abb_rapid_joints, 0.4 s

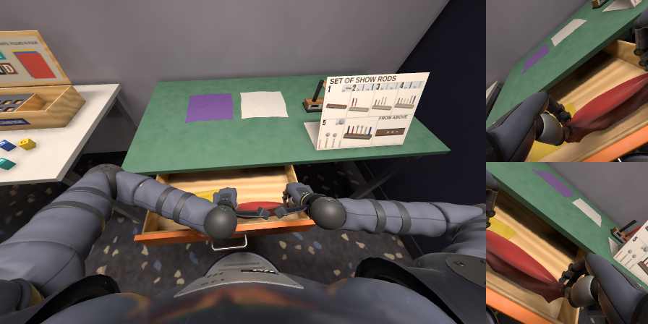R joints 38 62 -83 143 7 -79 86, 340 -181 812, 0 3 -100, 100 3 0, 0, tips 16 40 123, 24 54 126, 4 55 125, -12 48 122, -27 51 109. L joints 60 22 -105 132 17 -104 112, 333 21 812, 0 -4 -100, -100 -3 0, 0, tips 13 -36 125, 20 -51 126, 4 -52 126, -12 -47 122, -28 -49 109. Torso joints 679. Base. Head -3 54. Camera 123 -4 1381, 58 -3 -81, -5 -100 0
T_ROB_R: MoveAbsJ [37.7,62.2,-83.3,143.3,6.9,-78.9,85.6], vmax, fine, tool0;
T_ROB_R: g_MoveTo 0.0;
T_ROB_R: Set_thumb [16.3,40.2,123.2];
T_ROB_R: Set_index [24.3,54.4,125.6];
T_ROB_R: Set_middle [4.0,54.8,125.2];
T_ROB_R: Set_ring [-12.4,48.1,121.7];
T_ROB_R: Set_little [-27.3,50.7,109.0];
T_ROB_L: MoveAbsJ [59.6,21.9,-105.2,131.7,16.5,-103.7,111.6], vmax, fine, tool0;
T_ROB_L: g_MoveTo 0.4;
T_ROB_L: Set_thumb [13.1,-36.4,124.7];
T_ROB_L: Set_index [20.1,-51.3,125.7];
T_ROB_L: Set_middle [4.1,-52.3,125.9];
T_ROB_L: Set_ring [-12.4,-46.8,122.0];
T_ROB_L: Set_little [-27.9,-49.1,109.4];
Set_torso [679.1];
Set_base [0.0,0.0,0.0];
Set_head [-3.0,54.3];

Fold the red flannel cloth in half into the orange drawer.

T_ROB_R: MoveAbsJ [34.9,62.2,-87.4,142.2,0.5,-77.6,88.5], vmax, fine, tool0;
T_ROB_R: Set_thumb [18.5,66.5,110.6];
T_ROB_R: Set_index [19.7,38.8,117.9];
T_ROB_R: Set_middle [4.3,46.5,120.8];
T_ROB_R: Set_ring [-12.4,48.4,121.7];
T_ROB_R: Set_little [-27.3,50.8,109.0];
T_ROB_L: MoveAbsJ [56.6,21.2,-108.4,130.7,12.4,-103.8,113.3], vmax, fine, tool0;
T_ROB_L: g_MoveTo 0.0;
T_ROB_L: Set_thumb [17.6,-59.9,115.7];
T_ROB_L: Set_index [19.5,-38.3,120.2];
T_ROB_L: Set_middle [4.1,-45.9,122.9];
T_ROB_L: Set_ring [-12.4,-46.7,122.0];
T_ROB_L: Set_little [-27.8,-49.1,109.4];
Set_base [0.1,0.0,0.0];
